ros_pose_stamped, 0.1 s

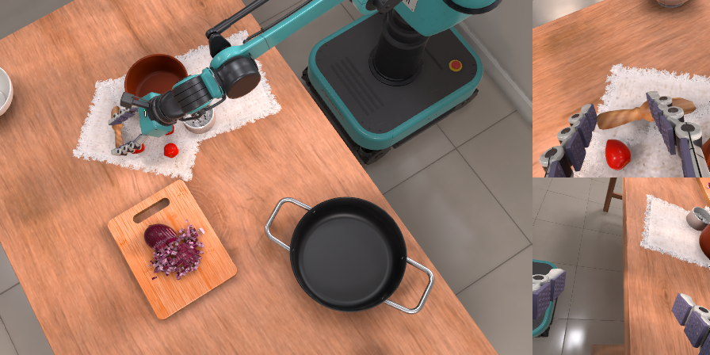R 471 -220 138, 20 73 -65, 98 -15 13, 116. L 974 71 65, 69 -34 -64, -39 -92 7, 61. Camera 914 721 1315, -13 -29 -95, -85 53 -4
right_pose: {position: {x: 0.4715, y: -0.2201, z: 0.1381}, orientation: {x: -0.671, y: -0.612, z: -0.353, w: 0.224}}
right_gripper: {position: 0.1160}
left_pose: {position: {x: 0.9737, y: 0.0712, z: 0.0648}, orientation: {x: 0.889, y: -0.165, z: 0.411, w: 0.115}}
left_gripper: {position: 0.0606}

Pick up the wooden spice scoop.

right_pose: {position: {x: 0.4716, y: -0.2200, z: 0.1381}, orientation: {x: -0.671, y: -0.612, z: -0.353, w: 0.223}}
left_pose: {position: {x: 0.9549, y: 0.1153, z: 0.0949}, orientation: {x: 0.889, y: -0.166, z: 0.410, w: 0.115}}
left_gripper: {position: 0.0508}
